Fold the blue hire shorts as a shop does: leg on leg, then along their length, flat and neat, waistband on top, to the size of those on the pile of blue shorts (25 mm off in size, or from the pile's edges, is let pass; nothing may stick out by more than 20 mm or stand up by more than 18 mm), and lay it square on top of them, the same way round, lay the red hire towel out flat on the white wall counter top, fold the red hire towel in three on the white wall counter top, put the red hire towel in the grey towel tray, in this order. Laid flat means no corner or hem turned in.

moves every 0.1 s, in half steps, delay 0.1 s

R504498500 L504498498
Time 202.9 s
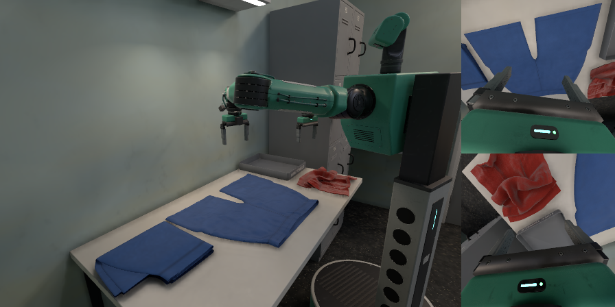C517 R602585579501600500413501450110e676550632 L502571529501600499587500550110e514509437

B498505500
B493517500
R500498496 B486531500
L495500488 B481541500
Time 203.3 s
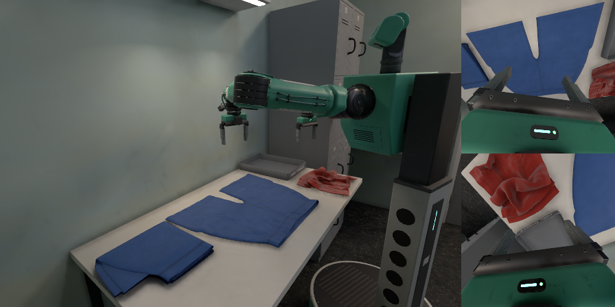C517 R600585576500600500413500450110e674550629 L500571527500600499587500550110e512509435

B481543500
B484538500
B489525500
B496509501
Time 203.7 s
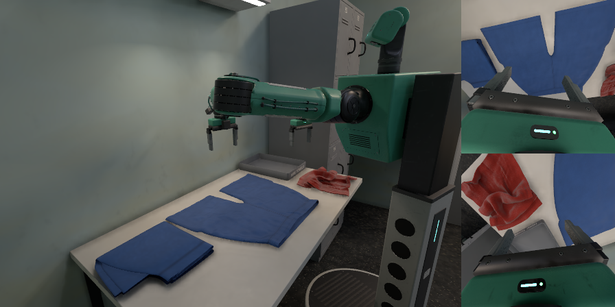C517 R587584559501600501414501450110e663550614 L487572509501600500587499550110e501509419

B501500507
B502498517
B503499528
B504500539
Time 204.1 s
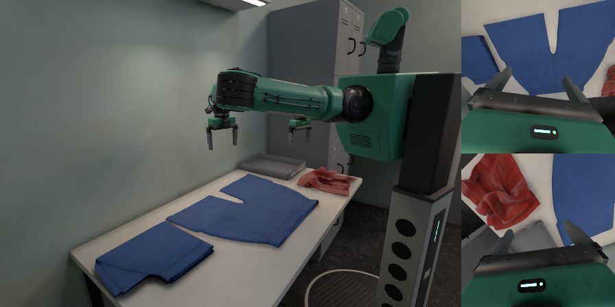C517 R586585559500600500415500447110e659550613 L488571506500600499585500553110e501507415

B505501549
B506501557
B507500564
B507499570
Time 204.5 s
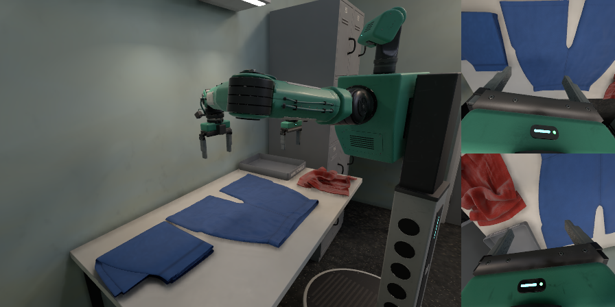C517 R571585548501600500424501434110e638550614 L482571480501600500576499565110e509509395

B507499575
B508500578
B508500580
B508500580
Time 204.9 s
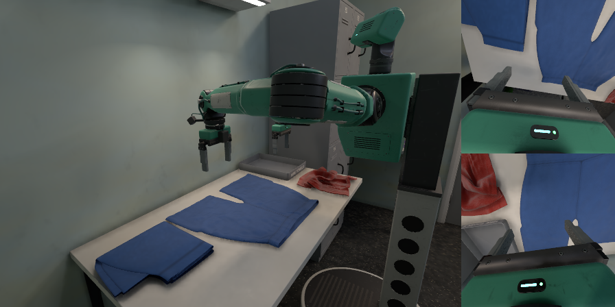C517 R556585531501600500441501419110e606550610 L484571445501600500559500581110e529509369

B508500578
B508500574
B507500569
B506500563
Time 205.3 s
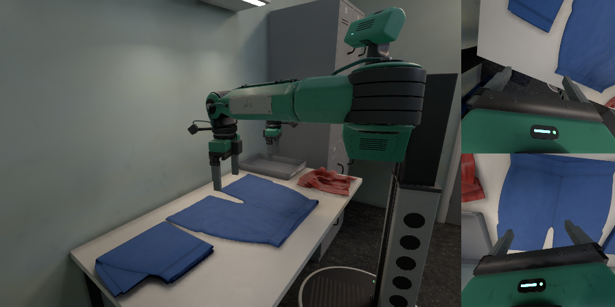C517 R544585511500600501461501408110e574550599 L494571411501600500539500592110e555509346

B506500556
B505500548
B504500538
B503500526
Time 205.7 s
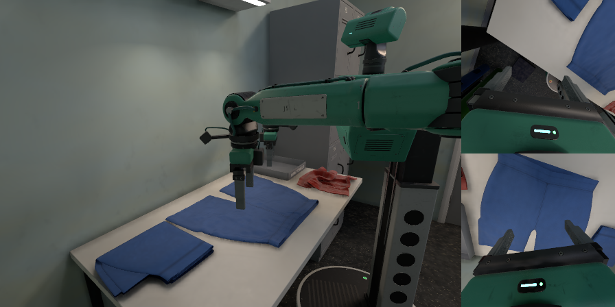C517 R538585495500600501476501403110e553550586 L505571388501600500524499597110e578509334

B502500516
hold
hold
R499502526500502500494e505476530 B500500500
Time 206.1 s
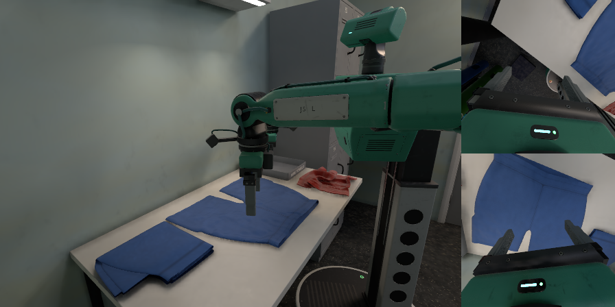C517 R537585491500600501480501402110e547550581 L508571383501600500520500598110e585509331

R495504553500506500489e512450557
R491506573500508500500e526464574
R492510581500508500494e536492575
R491514587500510500500e542502572
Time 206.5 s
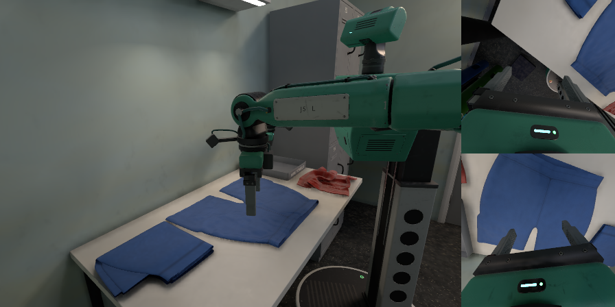C517 R535586502500600501476501403093e549543592 L508571383501600500520500598110e585509331

R488514594500510502494
R486514600500512502500
R488518602500512500494
R491520604500512500500
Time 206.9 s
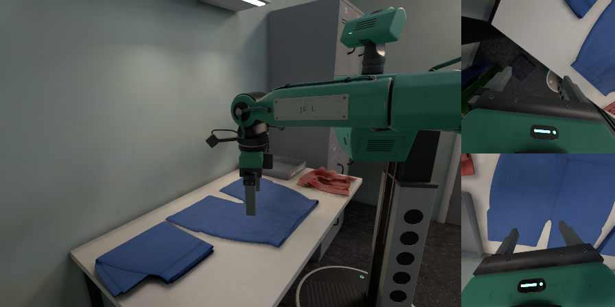C517 R532590523500600500468500405081e560544608 L508571383501600500520500598110e585509331

R488520602500512500495
R488522598500512500500
R489522594500512500494
R491522587500510500500
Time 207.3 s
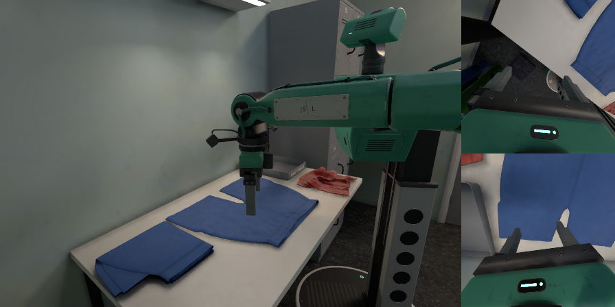C517 R529594544500600500460500408070e574544623 L508571383501600500520500598110e585509331

R492524581500510502495
R493524573500510502500
R495526569502510500495
R493528569502510500500
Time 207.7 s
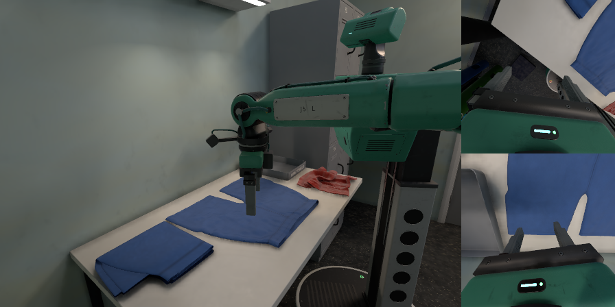C517 R526600560500600499453499412060e586545631 L508571383501600500520500598110e585509331

R493530567500510500495
R495532567500510500500
R497534565500510500495
R496534561500510500500
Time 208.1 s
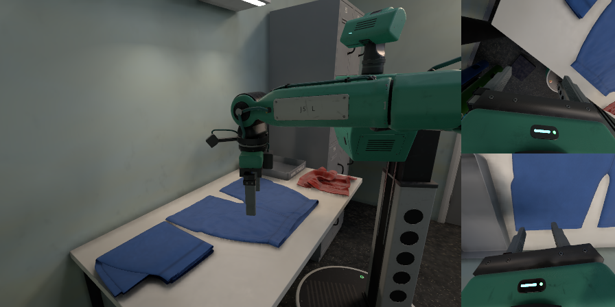C517 R524607574500600500447500415050e594546636 L508571383501600500520500598110e585509331

R494536555500510502495
R495538549502508502500
R499536544502508500495
R499536534500506500500
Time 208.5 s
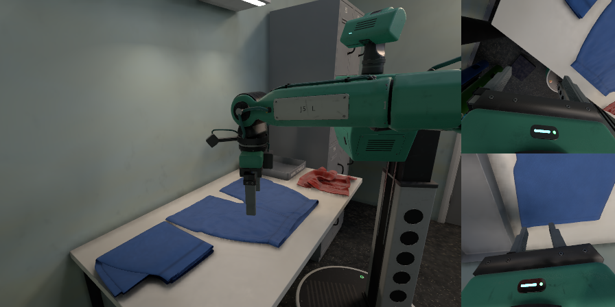C517 R523615586500600500441500419040e599547638 L508571383501600500520500598110e585509331

R499534528500504500500
R500536522
R502538516500502502500
R503538514
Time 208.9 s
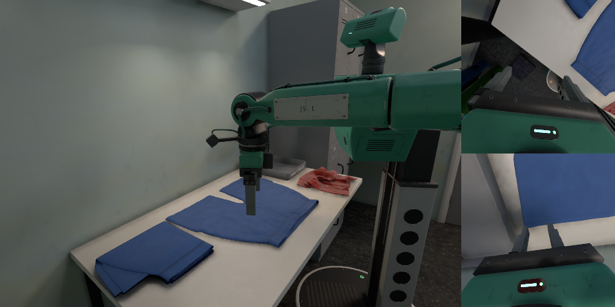C517 R522624592500600500439500421040e601550638 L508571383501600500520500598110e585509331

R503540512500502500500
R503538510e493508495
R501534508
R501526506
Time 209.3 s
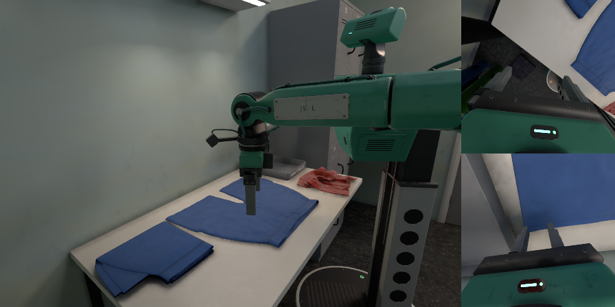C517 R522632594500600500438500422040e601552638 L508571383501600500520500598110e585509331

R502522504
R502512502
R502502502500502500500
hold
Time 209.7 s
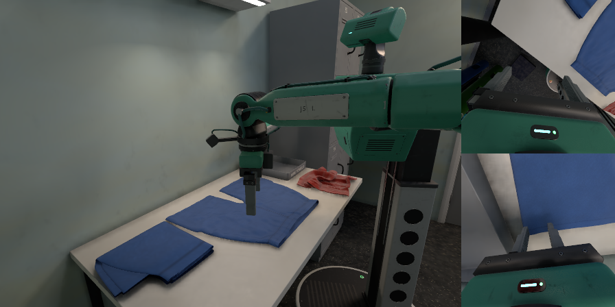C517 R522636594500600500438500422040e601553637 L508571383501600500520500598110e585509331

R502498500
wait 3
R504496500
hold
hold
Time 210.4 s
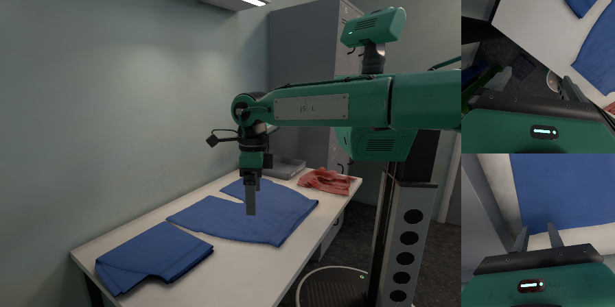C517 R522636594500600500437500422040e601553637 L508571383501600500520500598110e585509331

hold
hold
L506502499502498500500
L508510499502496500500
L510520499504494498500
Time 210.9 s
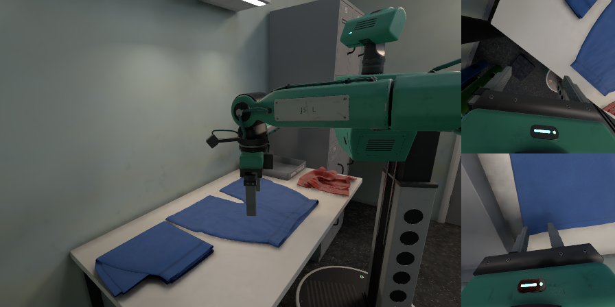C517 R522636594500600500437500422040e601553637 L509572383501600501519499598110e585510331

L514530501506492497500e502518498
L519540504508490495500e504532496
L521548508508488495500e507542493
L524556516509486493500e503556494
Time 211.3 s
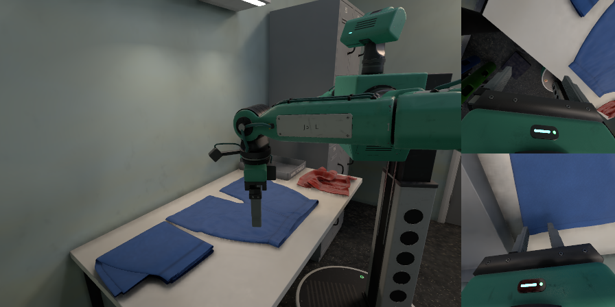C517 R523635594500600500437500422040e601553637 L511579384504600505512494599110e586516329

L527562525511486493500e502566496
Re498502498 L530570537513486491500e500576500
L531574549513488489500e493582507
L529574567513490489500e485596514
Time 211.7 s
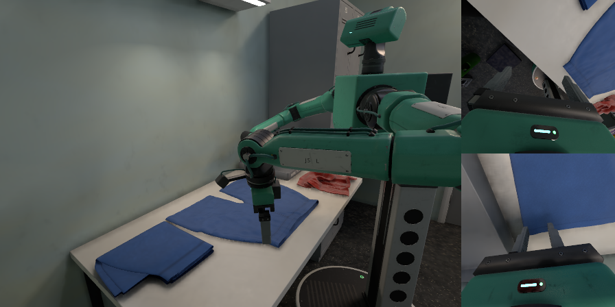C517 R523636594500600500437500422040e601553637 L516594390509598515501485599110e587529329

L531576585515492488500e480606522
L531572603515494488500e473606531
L533566621515496488500e462606542
L536558635515500488500e451600553
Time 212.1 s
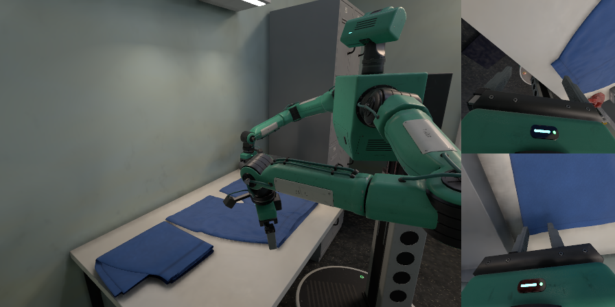C517 R522635594500600500437500422040e601553637 L522610410517595526494475597110e583550333

L539550647513504489500e442594562
L544538656511508489500e431586575
L551526662509512491500e426576584
L559516661509516493500e423564592
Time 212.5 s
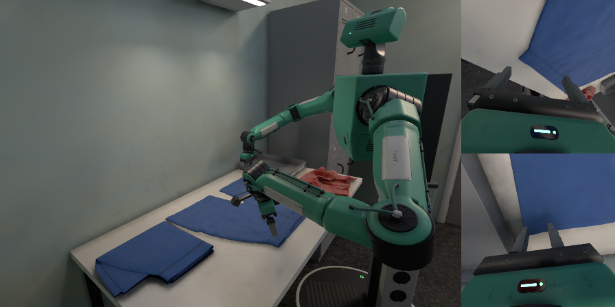C517 R522635594500600500437500422040e601553637 L530621442526591533495467594110e571570346

L567506660506518497500e418552601
L572498649502520500500e416538607
L577492639500522502500e417524613
L581488624498524504500e419510615
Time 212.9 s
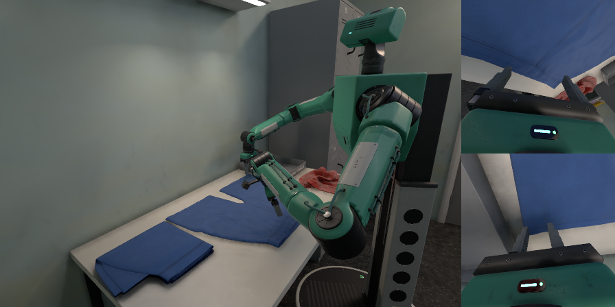C517 R523636594500600500437500422040e601553637 L544622476533589531508465593110e553581368

L586488610497526508500e420496619
L586490592495526513500e425484616
L582492572495524515500e435474613
L576496557493524515500e445468608
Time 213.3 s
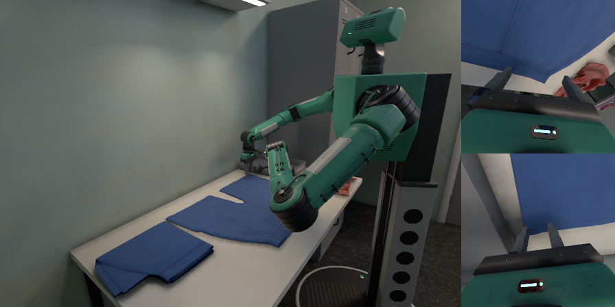C517 R523636595500600500437500422040e601553637 L562620499531593521528470591110e536581393

L569502541492522517500e453460605
L561504528492520519500e458454599
L554508517492520519500e465452592
L545510505492518519500e472452583
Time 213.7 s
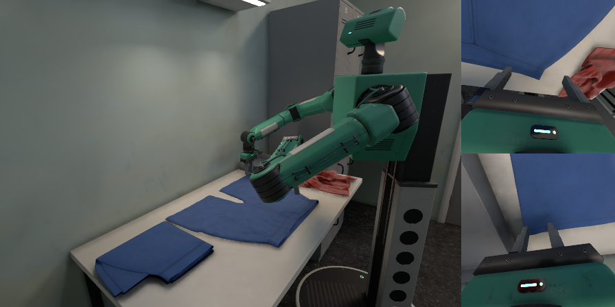C517 R523636595500600500437500422040e601553637 L576621508521597511546480587110e525573416

L536510500492516519500e478454575
L526510495494514517500e485456566
L519510492493512515500e490460555
L513510491495510515500e493464547
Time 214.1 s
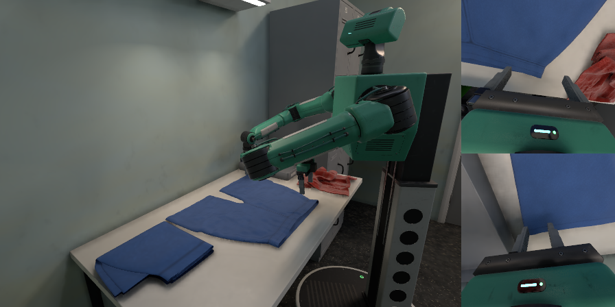C517 R523636595500600500437500422040e601553637 L582624508509600503557492582110e520563433

L509510491497508512500e496472537
L507506493497506508500e495478527
L504502496498504504500e498484518
L502500496498502502500
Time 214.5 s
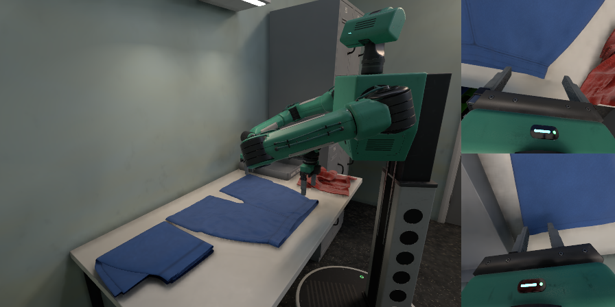C517 R523636594500600500437500422040e601553637 L584626507501600500562499578110e519557442

L502500496
hold
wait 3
L502498498
L504498496
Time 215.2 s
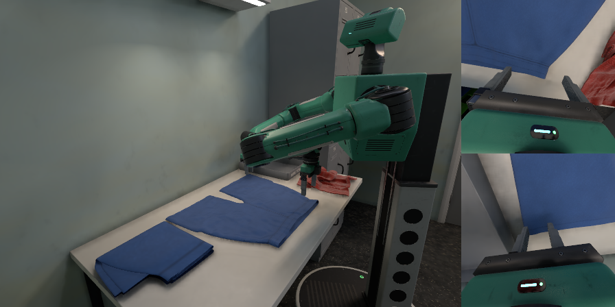C517 R523636595500600500437500422040e601553637 L584626507500600500563500578110e519556443

hold
L502498498
hold
L502498498
L502498498500500500485
R504500500 L504504500
